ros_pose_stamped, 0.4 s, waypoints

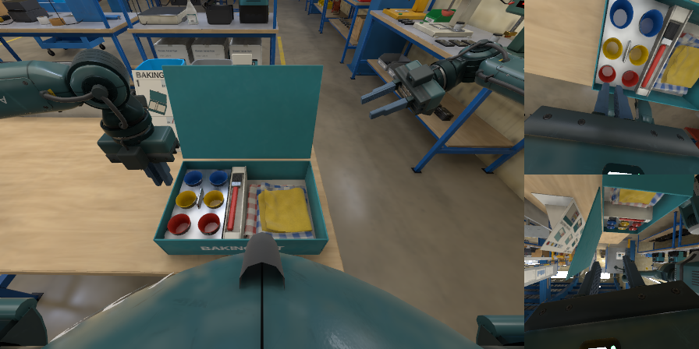R 539 -260 306, -7 90 -43, -95 -19 -24, 39. L 376 213 228, 0 -1 -100, 1 -100 1, 10. Base. Head 0 49. Camera 107 0 549, 66 0 -75, 0 -100 0
right_pose: {position: {x: 0.5387, y: -0.2603, z: 0.3060}, orientation: {x: -0.694, y: 0.486, z: 0.338, w: 0.411}}
right_gripper: {position: 0.0395}
left_pose: {position: {x: 0.3760, y: 0.2128, z: 0.2276}, orientation: {x: 1.000, y: 0.005, z: 0.001, w: 0.006}}
left_gripper: {position: 0.0105}
base: {forward: 0.0000, left: 0.0000, turn_left: 0.000}
head: {pan: 0.000, tilt: 0.851}

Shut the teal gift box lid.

right_pose: {position: {x: 0.5669, y: -0.2477, z: 0.3200}, orientation: {x: -0.595, y: 0.557, z: 0.385, w: 0.433}}
left_pose: {position: {x: 0.3694, y: 0.2615, z: 0.2265}, orientation: {x: 1.000, y: 0.005, z: 0.000, w: 0.006}}
left_gripper: {position: 0.0120}
base: {forward: 0.0000, left: -0.0001, turn_left: 0.000}
head: {pan: 0.003, tilt: 0.851}
